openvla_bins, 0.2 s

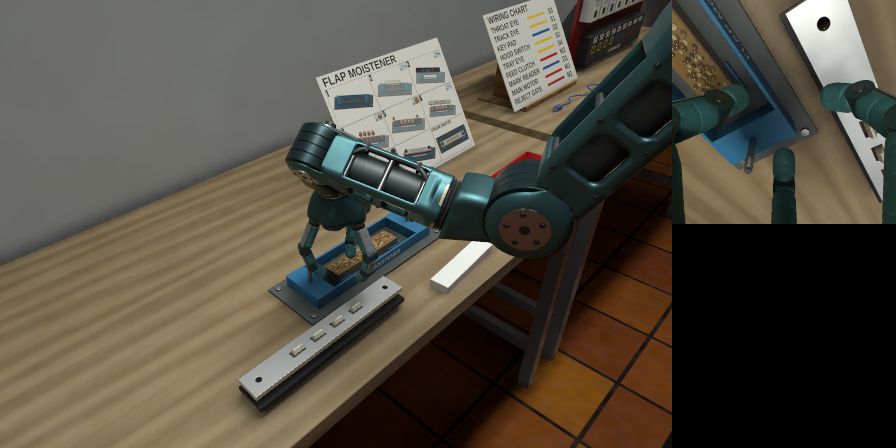R 13 66 802, 8 84 54, -29 53 -79, 59, tips 0 -37 152, 33 19 152, -33 19 152. Base. Camera 590, -5 -82 -56

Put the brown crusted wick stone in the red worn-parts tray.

138 112 158 127 128 128 80 128 131 128 125 126 127 131 126 127 128 128 128
